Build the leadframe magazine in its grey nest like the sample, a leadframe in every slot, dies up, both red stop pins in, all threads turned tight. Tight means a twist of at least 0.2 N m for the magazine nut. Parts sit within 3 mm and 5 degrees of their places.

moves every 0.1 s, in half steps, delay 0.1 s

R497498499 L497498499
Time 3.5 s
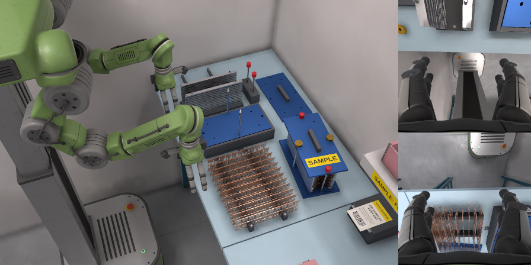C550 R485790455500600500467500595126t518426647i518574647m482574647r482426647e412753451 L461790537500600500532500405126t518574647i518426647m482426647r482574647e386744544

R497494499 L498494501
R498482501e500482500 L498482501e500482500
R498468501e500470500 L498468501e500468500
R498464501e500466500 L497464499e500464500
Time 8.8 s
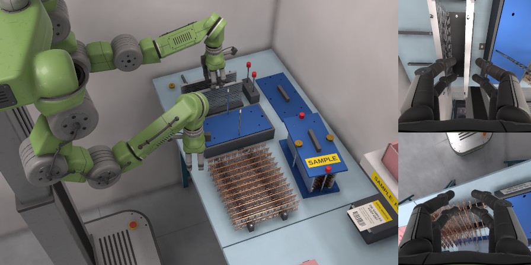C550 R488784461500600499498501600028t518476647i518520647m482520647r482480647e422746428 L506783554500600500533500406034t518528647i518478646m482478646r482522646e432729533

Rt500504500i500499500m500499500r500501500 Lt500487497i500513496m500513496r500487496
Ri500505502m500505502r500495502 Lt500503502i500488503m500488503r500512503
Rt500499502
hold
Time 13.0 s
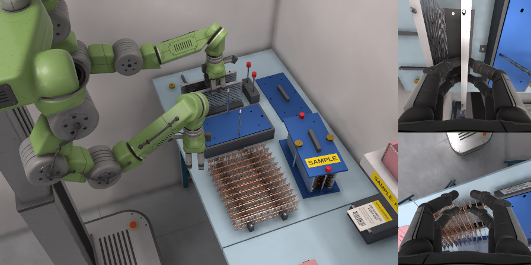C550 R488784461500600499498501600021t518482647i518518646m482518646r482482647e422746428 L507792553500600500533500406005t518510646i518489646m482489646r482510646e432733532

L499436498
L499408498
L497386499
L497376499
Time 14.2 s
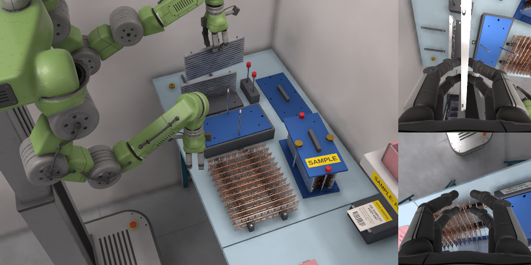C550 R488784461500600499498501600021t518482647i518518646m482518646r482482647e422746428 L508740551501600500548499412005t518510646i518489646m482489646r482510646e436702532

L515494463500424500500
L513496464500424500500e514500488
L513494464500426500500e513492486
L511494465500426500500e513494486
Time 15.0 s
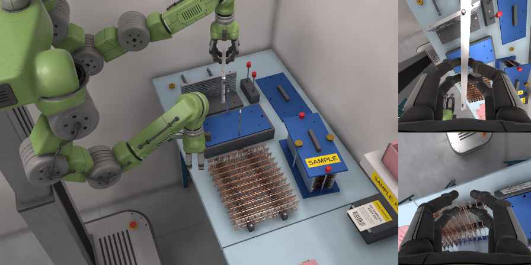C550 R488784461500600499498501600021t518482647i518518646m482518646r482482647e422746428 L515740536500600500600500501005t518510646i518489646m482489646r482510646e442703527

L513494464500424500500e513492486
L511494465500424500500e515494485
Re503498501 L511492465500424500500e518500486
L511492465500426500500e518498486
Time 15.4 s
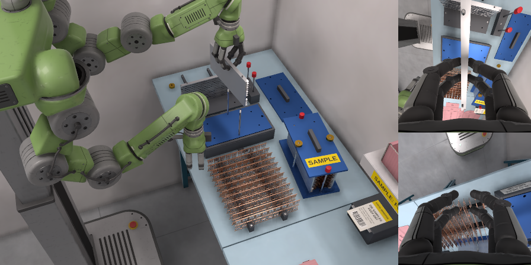C550 R488784461500600499498501600021t518482647i518518646m482518646r482482647e422746428 L518740529500600500585501552005t518510646i518489646m482489646r482510646e445702524

L514492466500426500500e517494485
L514494466500424500500e515490485
L512494467500424500500e515490485
Re503498501 L511492465500424500500e517496485
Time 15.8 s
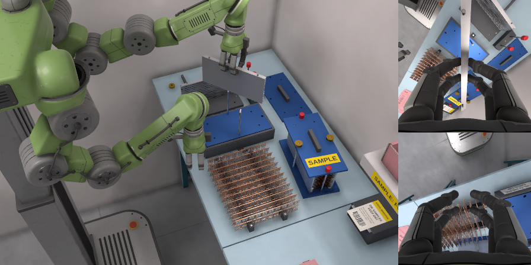C550 R488784460500600499498501600021t518482647i518518646m482518646r482482647e422745428 L521740522500600500546501589005t518510646i518489646m482489646r482510646e448702520

L511492465499424498500e516494483
Re503496501 L511492465499424498500e517496485
Re503496501 L509510470500432500500e515508485
L506538477500448500500
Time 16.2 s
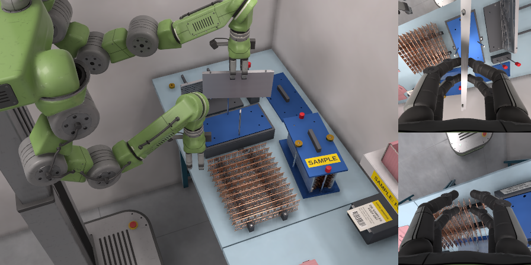C550 R488784461500600499498501600021t518482647i518518646m482518646r482482647e422745428 L525740515500600499494501600005t518510646i518489646m482489646r482510646e451701517

L503570485500468500500
Re503498501 L499592494500484500500e496564497
L496604502
Re505510502 L495608503e495538503
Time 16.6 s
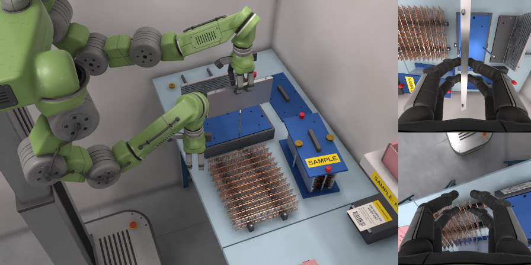C550 R488784460500600499498501600021t518482647i518518646m482518646r482482647e422744428 L527753511499600500467500594005t518510646i518489646m482489646r482510646e452711515

L494594501
L496570500
L496542500
L496514502
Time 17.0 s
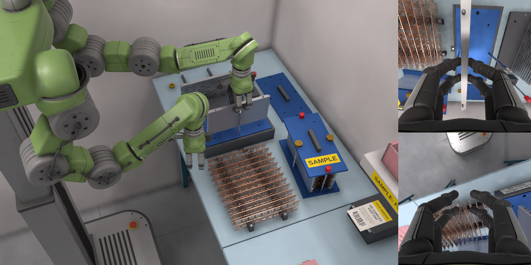C550 R488784461500600499498501600021t518482647i518518646m482518646r482482647e422746428 L526774511499600500467500594005t518510645i518489646m482489646r482510646e450720515

hold
Lt500471482i500543468m500542469r500459471
L496494500
hold
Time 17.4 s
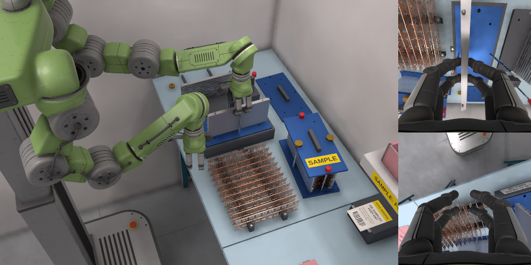C550 R488784460500600499498501600021t518482647i518518646m482518646r482482647e422746428 L526776511500600500467500594005t518510646i518489646m482489646r482510646e449721515

hold
Le502518499
L496492500
hold
hold
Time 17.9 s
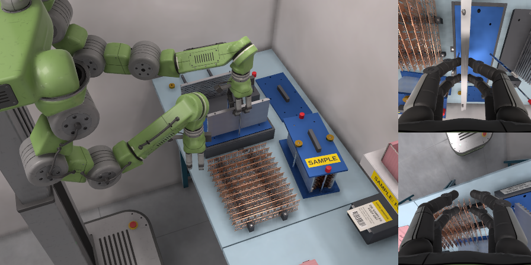C550 R488784460500600499498501600021t518482647i518518646m482518646r482482647e422746428 L526776511500600500467500594005t518510646i518489646m482489646r482510646e449723515

L496494502
Le502508499
L495500503501500497500
L492506502
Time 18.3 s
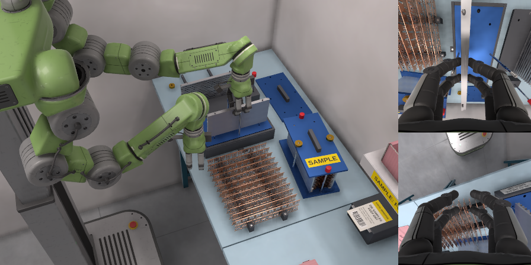C550 R488784460500600499498501600021t518482647i518518646m482518646r482482647e422746428 L526776511500600500467500594005t518510646i518489646m482489646r482510646e449723515

L492512502499502498500
L496508500
L496508502499500498500
L496512500
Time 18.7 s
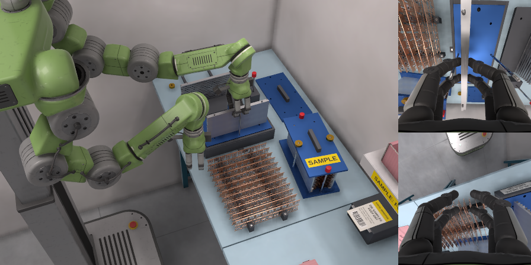C550 R488784460500600499498501600021t518482647i518518646m482518646r482482647e422746428 L526779511501600499468501595005t518510646i518489646m482489646r482510646e448726516

hold
L498500501
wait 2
L496504502t500484492i500524487m500524487r500477488
Lt500499500i500501500m500501500r500499500
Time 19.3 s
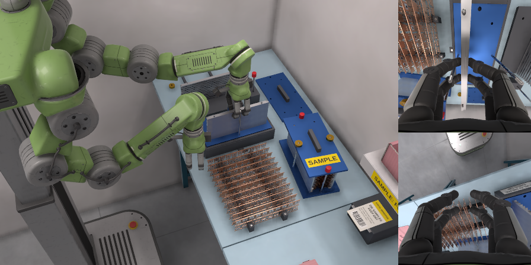C550 R488784460500600499498501600021t518482647i518518646m482518646r482482647e422746428 L526780511501600499468501595005t518510646i518489646m482489646r482510646e448727516

Lt500501500i500499500m500499500r500501500
Lt500502500i500499500m500499500r500501500
Li500499500m500499500r500501500
Lt500502500i500498500m500498500r500502500
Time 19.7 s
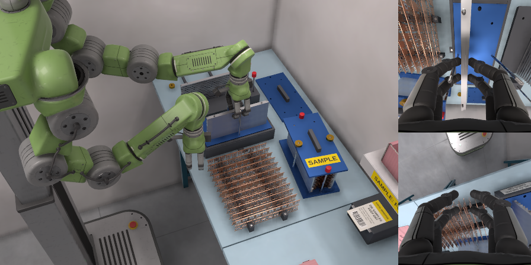C550 R488784460500600499498501600021t518482647i518518646m482518646r482482647e422746428 L526781511502600499468501595010t518513646i518487647m482487647r482513646e448727516

Lt500509500i500491500m500491500r500509500
Lt500511500i500488499m500488499r500511500
Lt500508500i500491500m500491500r500509500
Li500496500
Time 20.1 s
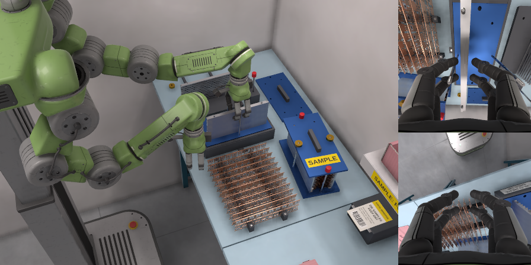C550 R488784460500600499498501600021t518482647i518518646m482518646r482482647e422746428 L526781511501600499468501595027t518522646i518478646m482478646r482521646e448727516

hold
Lt500501500
hold
hold
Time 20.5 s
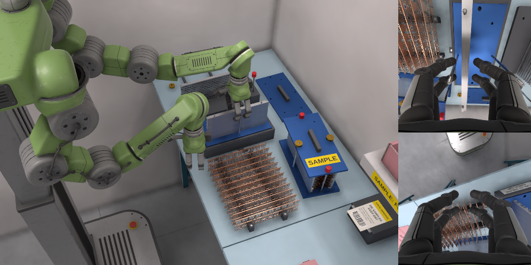C550 R488784460500600499498501600021t518482647i518518646m482518646r482482647e422746428 L526781511501600499468501595031t518524646i518476646m482476647r482524646e448727516

L497486499
L497464499
L494438505
L490420516
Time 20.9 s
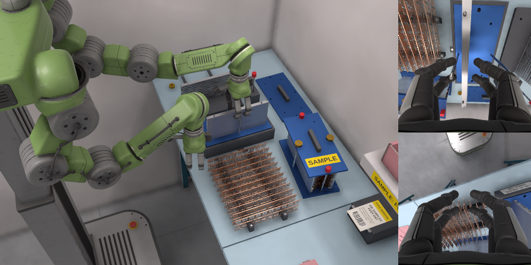C550 R488784460500600499498501600021t518482647i518518646m482518646r482482647e422746428 L526776511502600499468501595032t518524646i518476646m482476647r482524646e448726516

L481428541
L468460573
L455492596501500502500
L453508601
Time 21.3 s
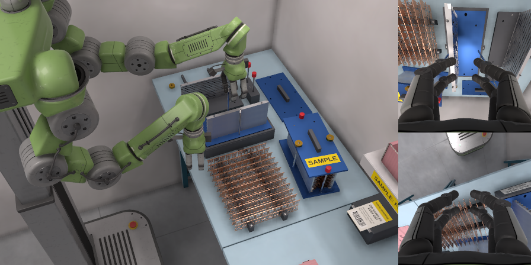C550 R488784460500600499498501600021t518482647i518518646m482518646r482482647e422746428 L521765522502600499468501595032t518524646i518476646m482476647r482524646e446721519

L455518600501500502500
L456530597
L459538594
L459544591
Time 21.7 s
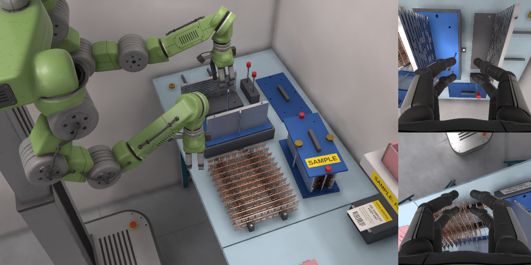C550 R488784461500600499498501600021t518482647i518518646m482518646r482482647e422746428 L512770543501600499468501595032t518524646i518476646m482476647r482524646e438725528

L460546588
L461548586503500501500
L465540575
L471532558
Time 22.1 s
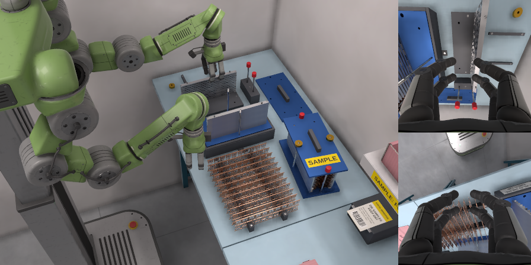C550 R488784461500600499498501600021t518482647i518518646m482518646r482482647e422746428 L504780561501600500468500595032t518524646i518476646m482476647r482524646e433731535

L483518536
hold
hold
hold
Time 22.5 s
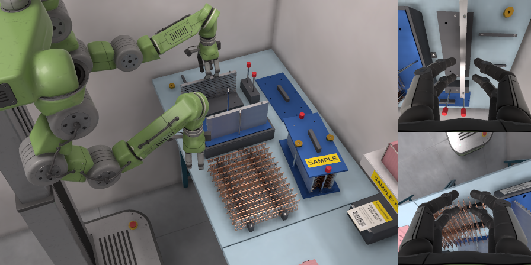C550 R488784461500600499498501600021t518482647i518518646m482518646r482482647e422746428 L501783568501600500468500595032t518524646i518476646m482476647r482524646e430734538

L499498498
hold
L499506498
L499522494499498503500
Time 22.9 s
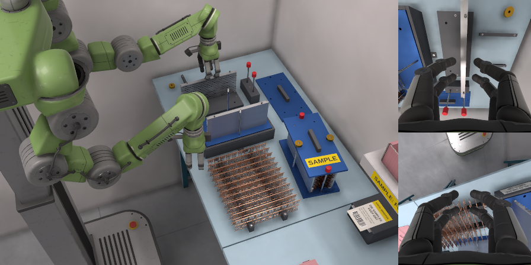C550 R488784461500600499498501600021t518482647i518518646m482518646r482482647e422746428 L501783568501600501468500595032t518524646i518476646m482476647r482524646e431734538

L498536492
L497540495
L498532496
L497516499
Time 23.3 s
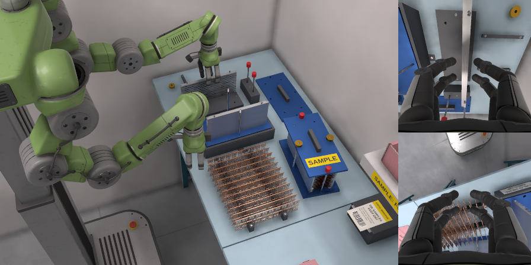C550 R488784461500600499498501600021t518482647i518518646m482518646r482482647e422746428 L501791566499600500467500594032t518524646i518476646m482476647r482524646e431736538

L497502499
hold
hold
hold
hold
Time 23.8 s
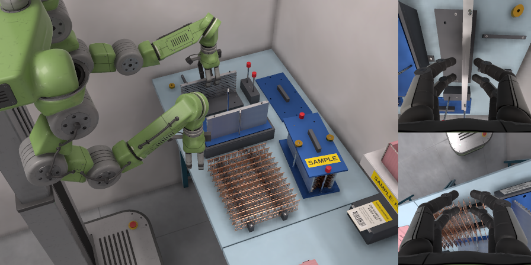C550 R488784461500600499498501600021t518482647i518518646m482518646r482482647e422746428 L501792566499600500467500594032t518524646i518476646m482476647r482524646e430737537

L500498500
hold
L499498498
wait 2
Lt500499500i500502500m500502500r500498500
Lt500496500i500505500m500505500r500496500
hold
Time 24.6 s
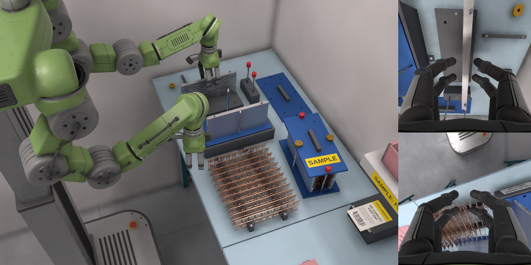C550 R488784461500600499498501600021t518482647i518518646m482518646r482482647e422746428 L502792566499600500467500594032t518524646i518476646m482476647r482524646e431737538

Lt500496500i500505500m500505500r500496500
Lt500496500i500505500m500505500r500496500
Li500505500m500505500r500496500
Lt500496500i500505500m500505500r500496500
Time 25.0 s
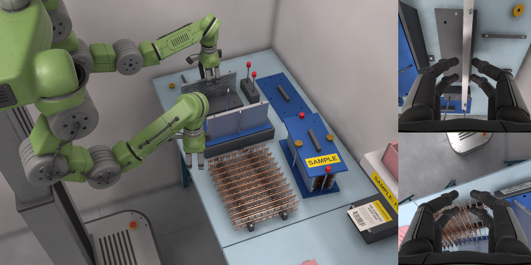C550 R488784461500600499498501600021t518482647i518518646m482518646r482482647e422746428 L502792566499600500467500594021t518519646i518482646m482482647r482519646e431737538

Lt500496500i500505500m500505500r500496500
Li500505500m500505500r500496500
Lt500496500i500505500m500505500r500496500
Lt500496500i500505500m500505500r500495500
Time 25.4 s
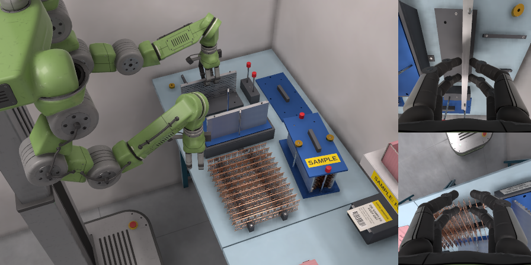C550 R488784461500600499498501600021t518482647i518518646m482518646r482482647e422746428 L502792566499600500467500594011t518515646i518488647m482487647r482515646e431737538

Lt500496498i500507497m500507497r500493497
Lt500485493i500524487m500524487r500476488
Lt500474484i500538473m500538473r500462474
Lt500470481i500542468m500542468r500458469
Li500541470m500541470r500458470
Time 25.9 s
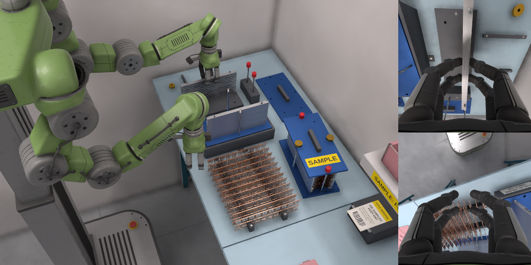C550 R488784461500600499498501600021t518482647i518518646m482518646r482482647e422746428 L502792566499600500467500594006t518512646i518491646m482490646r482512646e431737538

Lt500471482i500540470r500459471
Lt500472483
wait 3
L499480498
L499458498
L500424500
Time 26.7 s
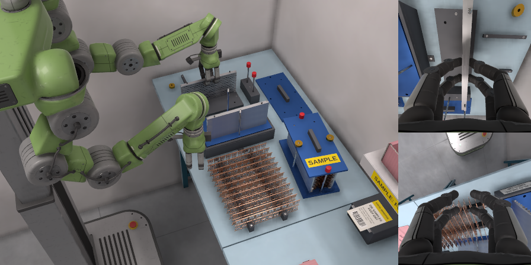C550 R488784461500600499498501600021t518482647i518518646m482518646r482482647e422746428 L502792566499600500467500594005t518512645i518491645m482491646r482512645e431737538

L497396499
L499380498
L499376498
Re503502501 L499376498e513414504
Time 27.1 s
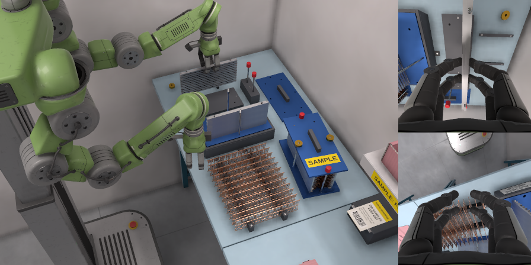C550 R488784461500600499498501600021t518482647i518518646m482518646r482482647e422746428 L502774566500600500467500594005t518512645i518491645m482491646r482512645e432729538

L501378497
L503382489
L509390477
L522418448
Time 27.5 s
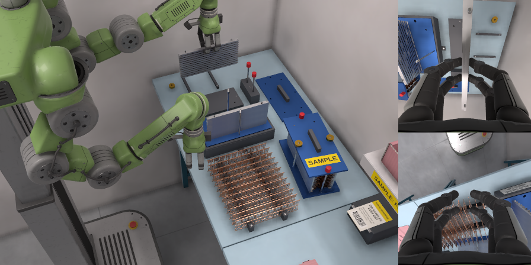C550 R488784461500600499498501600021t518482647i518518646m482518646r482482647e422746428 L502750566500600500467500594005t518512645i518491645m482491646r482512645e434712539

L537452415
Re503502501 L545480395e531478459
L548488394e532484458
L547494395e534490457
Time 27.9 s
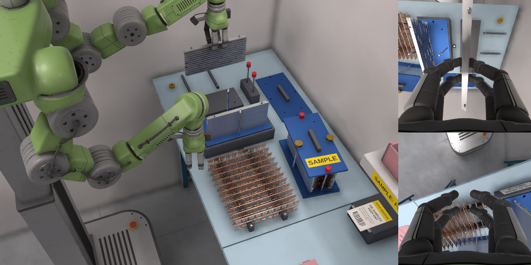C550 R488784461500600499498501600021t518482647i518518646m482518646r482482647e422746428 L509740551499600500467500594005t518512645i518491645m482491646r482512645e439703533

L546498397e537498458
L536522418e532516465
R496498500 L522550443
L508582473e502552487
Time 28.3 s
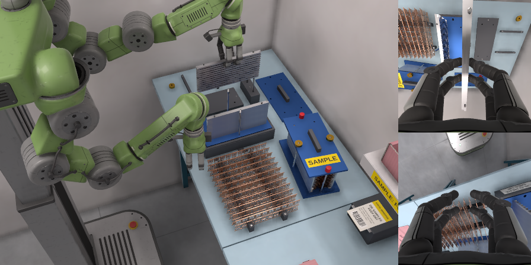C550 R488784460500600499498501600021t518482647i518518646m482518646r482482647e422746428 L519742531499600500467499594005t518512645i518491645m482491646r482512645e446703524

L500598491
L496608502
L495604503
L495586503
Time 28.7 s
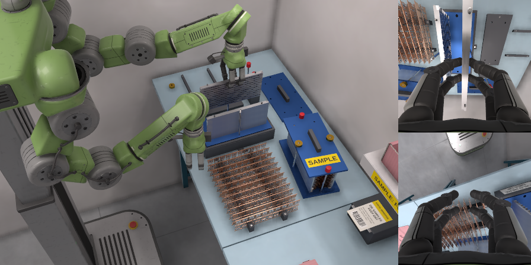C550 R488784461500600499498501600021t518482647i518518646m482518646r482482647e422746428 L521762527499600500467499594005t518512645i518491645m482491646r482512645e446716522

L496562502
L496530502
hold
L496496500
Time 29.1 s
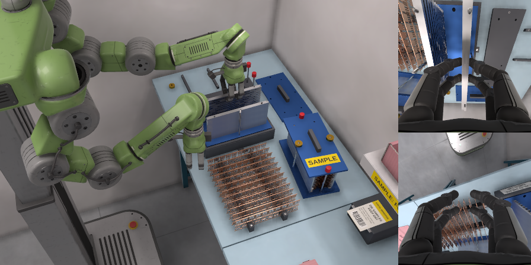C550 R488784461500600499498501600021t518482647i518518646m482518646r482482647e422746428 L521776527499600500467500594005t518512645i518491645m482491646r482512645e445725523

L496494500500500500500
hold
L496498502497500499500
L495506503
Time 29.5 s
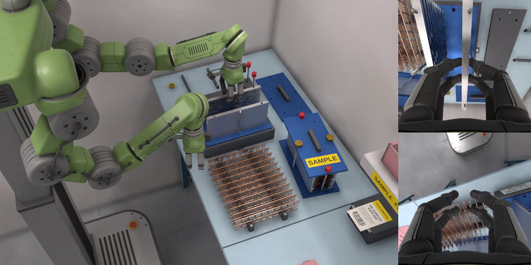C550 R488784461500600499498501600021t518482647i518518646m482518646r482482647e422746428 L521777527499600500467500594005t518512645i518491645m482491646r482512645e445725523

L495510503497500499500
L496508500
L496508500
L498508501
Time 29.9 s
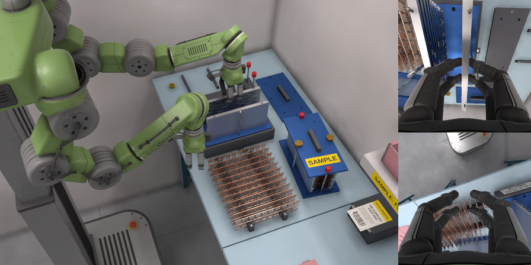C550 R488784461500600499498501600021t518482647i518518646m482518646r482482647e422746428 L520779528500600498467502594005t518512645i518491645m482491646r482512645e444727523

L498502501
hold
hold
L497504499t500477487i500534478m500534478r500466479
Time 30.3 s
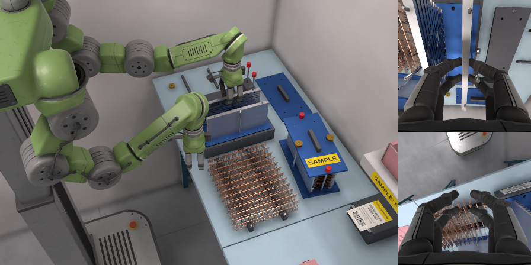C550 R488784460500600499498501600021t518482647i518518646m482518646r482482647e422746428 L521780528500600498467502594005t518512645i518491645m482491645r482512645e444727523

Lt500491496i500515494m500514494r500485494
Lt500501500i500500501m500500501r500500501
Lt500501500i500499500m500499500r500501500
L496506502t500502500i500499500m500499500r500501500
Lt500502500i500498499m500499499r500501499
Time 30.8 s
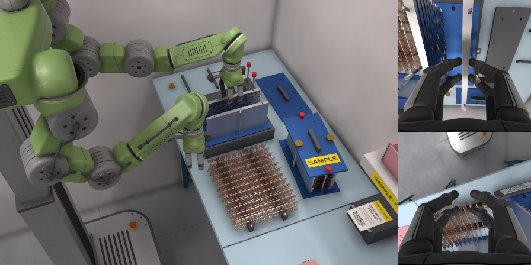C550 R488784460500600499498501600021t518482647i518518646m482518646r482482647e423746428 L521781528500600498467502594010t519514645i518488647m482488646r482514646e444727523

Lt500505500i500494499m500495499r500505499
Lt500510501i500487500m500487500r500510500
Lt500508501i500489500m500487500
Li500493501m500492501
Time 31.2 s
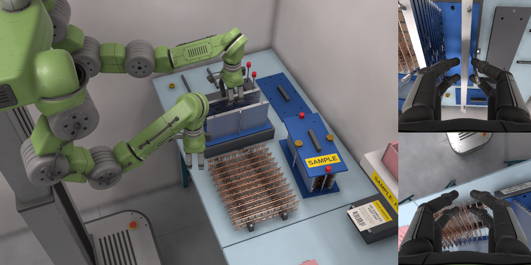C550 R488784461500600499498501600021t518482647i518518646m482518646r482482647e422746428 L521781528500600498467502594024t518521646i518481646m482481646r482520646e444728523

hold
L497498499
L497496499
L497478499
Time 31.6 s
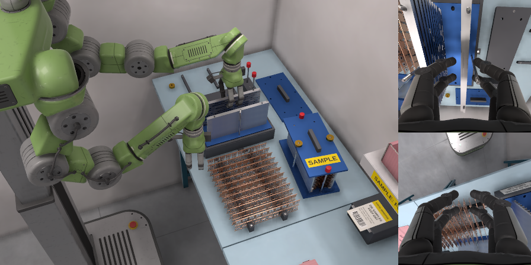C550 R488784461500600499498501600021t518482647i518518646m482518646r482482647e422746428 L520781528500600498467502594032t519524646i518476647m482476647r482524646e444728523

L498454501500502500500
L498428505500508500500
L498414510500518500500r500500501
L498436517500536500500
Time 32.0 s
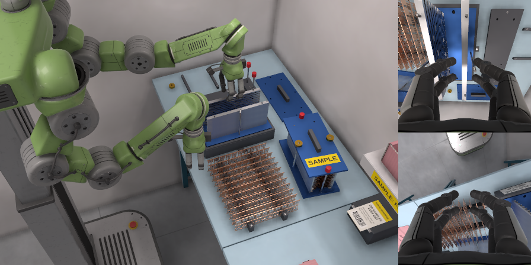C550 R488784461500600499498501600021t518482647i518518646m482518646r482482647e422746428 L521770528500600498471502596032t519524646i518476647m482476647r482524646e445723523

L498472526500552500500e504464512
L499494532500562500500e503476514
Re503500501 L500498534502564499500e503478514
L500500534502564499500
